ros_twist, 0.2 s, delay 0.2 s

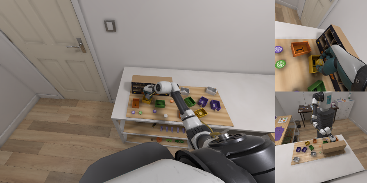R 500 -251 68, 0 0 -100, 95 32 0, 11, tips 16 29 124, 16 66 125, 6 44 66, -10 42 59, -22 41 54. Base. Camera 63 -28 745, 59 -19 -78, -31 -95 0

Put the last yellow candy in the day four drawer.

twist: {linear: {x: 0.001, y: 0.001, z: -0.012}, angular: {x: 0.00, y: 0.00, z: 0.00}}
gripper: {position: 0.000}
thumb: {thumb_x: 0.000, thumb_y: 0.000, thumb_z: 0.000}
index: {index_x: 0.000, index_y: 0.000, index_z: 0.000}
middle: {middle_x: 0.000, middle_y: 0.000, middle_z: 0.000}
ring: {ring_x: 0.000, ring_y: 0.000, ring_z: 0.000}
little: {little_x: 0.000, little_y: 0.000, little_z: 0.000}
cmd_vel: {linear: {x: 0.000, y: 0.000}, angular: {z: 0.00}}
